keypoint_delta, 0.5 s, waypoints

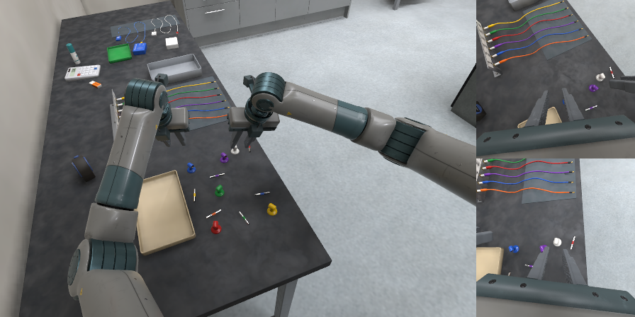R -25 612 637, -29 91 31, 95 22 22, 34. L -213 573 615, -2 90 44, 100 0 4, 34. Camera 682, -4 73 68, 100 5 0

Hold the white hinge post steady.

R500501511499499502499499502 L500500500
